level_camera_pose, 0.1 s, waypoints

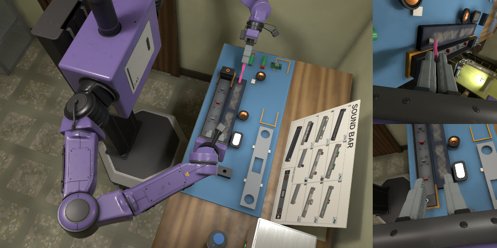R 74 965 412, 23 69 68, 95 0 -32, 30. L 219 1062 797, -24 64 -73, -20 -77 -61, 6. Base. Camera 1160, -2 90 43, 100 2 0
R518741353523569568595500468030 L555766449476564427480423439006 B500500500

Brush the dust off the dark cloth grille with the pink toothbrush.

R519741353522569568595500469030 L554765449476566428480425437000
